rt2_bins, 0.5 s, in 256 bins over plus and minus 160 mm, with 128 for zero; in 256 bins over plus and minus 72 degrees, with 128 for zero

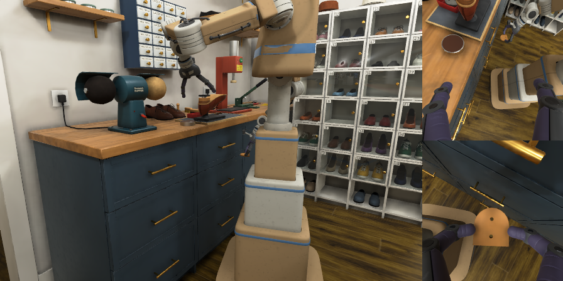R 198 -349 691, 44 7 -90, 14 -99 0, 46, tips 0 -33 132, 0 29 131. L 363 67 1086, -14 -58 -80, -99 0 17, 126, tips 0 75 146, 0 -74 147. Base. Camera -34 1240 1135, 27 -94 -22, -96 -27 0

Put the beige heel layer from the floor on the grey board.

0 128 128 128 128 128 128 192 128 128 128 128 128 128 128 127 128 128 128 128 0 128 128 128 128 128 128 159 121 101
